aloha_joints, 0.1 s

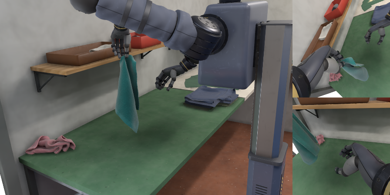R joints 37 73 -72 138 10 -40 110, 409 -146 252, 12 62 -78, 99 -12 5, 46, tips 15 16 124, 21 77 125, 4 78 125, -13 78 122, -28 80 109. L joints 122 40 -109 119 91 -49 35, 470 53 441, 0 1 -100, -69 72 0, 0, tips 18 -46 120, 22 -60 126, 4 -59 126, -13 -52 122, -28 -53 110. Torso joints 847. Base. Camera -252 993 647, 53 -79 -32, -84 -54 -5
[2.127, 0.706, -1.908, 2.072, 1.596, -0.857, 0.613, 0.00, 0.018, -0.046, 0.120, 0.022, -0.060, 0.126, 0.004, -0.059, 0.126, -0.013, -0.052, 0.122, -0.028, -0.053, 0.110, 0.647, 1.279, -1.252, 2.417, 0.183, -0.703, 1.927, 0.48, 0.015, 0.016, 0.124, 0.021, 0.077, 0.125, 0.004, 0.078, 0.125, -0.013, 0.078, 0.122, -0.028, 0.080, 0.109, 0.847, 0.000, 0.000, 0.000]

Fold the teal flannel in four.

[2.144, 0.666, -1.917, 2.079, 1.538, -0.877, 0.760, 0.00, 0.021, -0.077, 0.101, 0.019, -0.033, 0.114, 0.005, -0.045, 0.119, -0.013, -0.052, 0.122, -0.028, -0.053, 0.110, 0.562, 1.242, -1.226, 2.429, 0.010, -0.758, 2.117, 0.49, 0.015, 0.017, 0.124, 0.021, 0.077, 0.125, 0.004, 0.078, 0.125, -0.013, 0.078, 0.122, -0.028, 0.079, 0.109, 0.848, 0.000, 0.000, 0.000]
